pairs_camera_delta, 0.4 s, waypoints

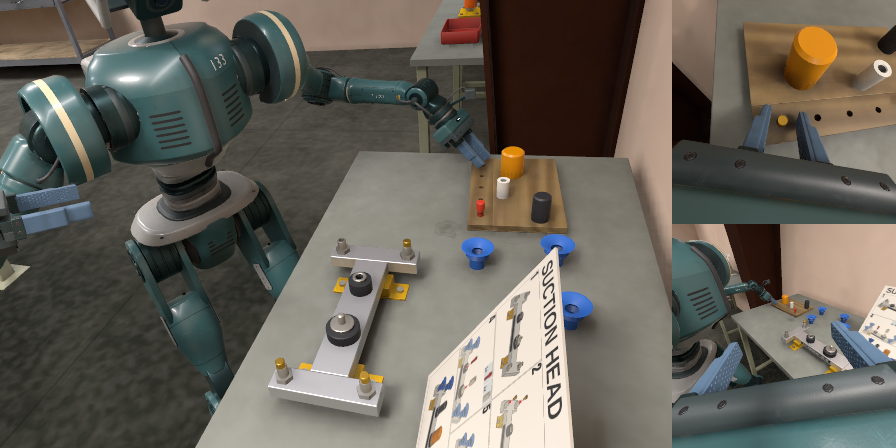R -340 -29 671, 83 -26 49, 55 23 -80, 110. L 347 -156 1228, 68 73 3, -54 53 -65, 31. Base. Camera 1500, -13 -81 -57

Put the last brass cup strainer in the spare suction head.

L: position x=+0 y=+0 z=+0 grip=-23 | base forward=+0 left=+0 turn_left=+0.0
